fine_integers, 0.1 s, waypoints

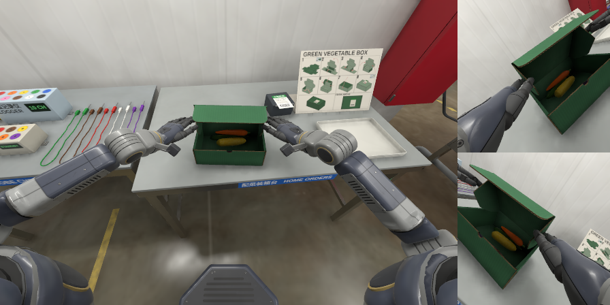R 534 -167 123, 25 21 -94, 92 25 30, 30, tips 56 104 75, 25 145 96, 4 154 102, -18 145 97, -40 123 85. L 535 159 122, 25 -21 -95, -92 27 -30, 30, tips 55 -104 74, 26 -144 95, 4 -154 102, -18 -145 97, -39 -123 85. Base. Head 0 50. Camera 109 0 588, 64 0 -77, 0 -100 0
53399,-16662,12338,18038,24257,4982,3043,5574,10361,7460,2503,14454,9594,440,15354,10163,-1774,14477,9748,-3953,12293,8529,53506,15884,12201,-17871,24386,-4865,3012,5514,-10371,7426,2633,-14413,9525,399,-15354,10236,-1784,-14462,9731,-3940,-12263,8488,0,0,0,5,8715

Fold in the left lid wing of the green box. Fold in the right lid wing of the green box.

52201,-16588,10097,17746,24351,4911,2950,5593,10364,7411,3203,14254,9694,441,15334,10225,-1768,14428,9788,-4034,12264,8577,52403,15879,9962,-17615,24440,-4944,3045,5471,-10389,7445,3133,-14413,9525,410,-15265,10241,-1765,-14425,9744,-3939,-12246,8502,-10,16,1,-46,8529
